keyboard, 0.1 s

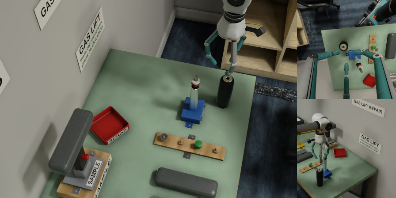R 213 936 821, 0 100 0, -78 0 -63, 51, tips 0 -32 200, 27 16 200, -28 16 200. Camera 1160, -3 80 59, 100 3 0

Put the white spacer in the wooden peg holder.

> a20 s7 x7 thumb 0 -1 2 index 4 2 2 middle -4 2 2
